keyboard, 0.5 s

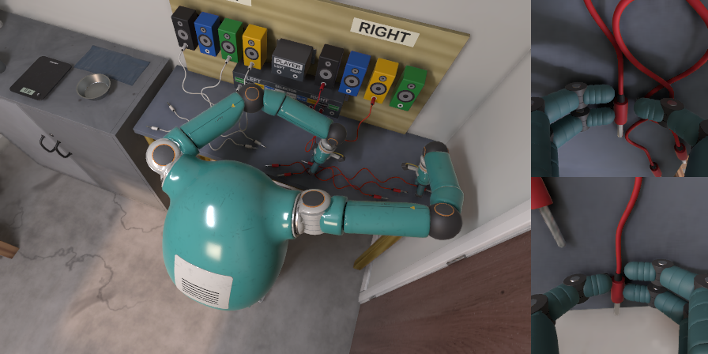R 589 1116 536, 18 98 -6, 36 -1 93, 9, tips 0 -15 130, 12 12 130, -12 10 131. L 194 1116 634, -18 98 6, -38 -1 -92, 16, tips 0 21 129, 12 -12 130, -12 -12 131. Base. Camera 1978, 1 89 46, 100 -1 0

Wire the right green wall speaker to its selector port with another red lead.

R> x2 thumb 0 -4 -1 index 0 -5 0 middle 0 4 -1 L> x7 index 0 6 0 middle 0 7 0
